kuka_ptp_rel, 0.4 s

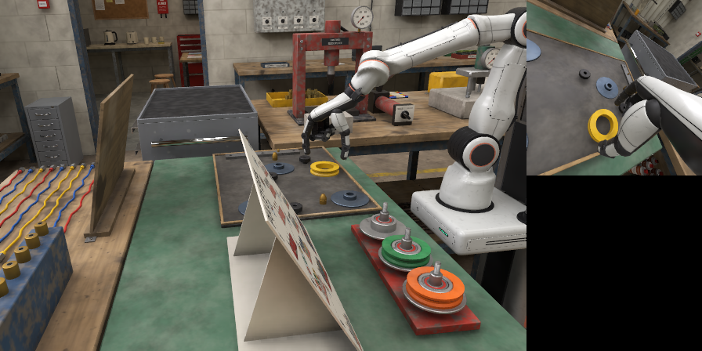R joints 9 -19 129 -38 47 31, 492 -109 79, -1 1 -100, 80 -60 -2, 68, tips 21 6 177, 21 128 178, 9 62 105, -14 57 94, -31 55 84. Torso joints 347. Base. Camera 854 1090 501, -12 -92 -37, -99 14 -3

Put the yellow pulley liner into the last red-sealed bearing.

PTP_REL {A1 0.49, A2 0.74, A3 0.57, A4 -0.18, A5 -1.26, A6 1.04}
GRIP(68.5)
